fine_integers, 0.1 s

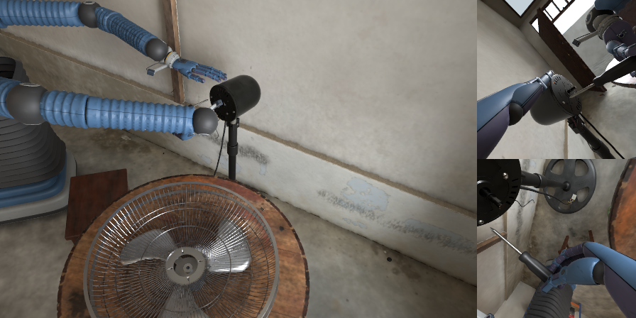R 852 -519 836, -39 92 -7, 1 -7 -100, 22, tips 16 24 145, 23 60 142, 6 61 142, -10 45 133. L 972 -391 822, 37 -41 -83, -67 50 -55, 31, tips 62 -120 84, 27 -160 111, 4 -172 118, -18 -163 112. Camera 765 -1476 1616, 23 65 -73, 96 -29 5
85214,-51901,83642,-16223,-3123,3210,2180,1563,2384,14497,2300,6041,14196,589,6086,14211,-1040,4523,13339,97200,-39087,82238,-12400,25812,-8303,3124,6181,-12007,8368,2725,-16028,11095,421,-17235,11766,-1841,-16276,11202

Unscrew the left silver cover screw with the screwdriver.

85180,-51932,83653,-16229,-3118,3198,731,1904,5367,14280,2071,4375,13511,606,5124,13808,-1042,4535,13348,97114,-39154,81729,-12388,25822,-8310,3078,6155,-12075,8355,2718,-16031,11090,431,-17186,11784,-1843,-16242,11251
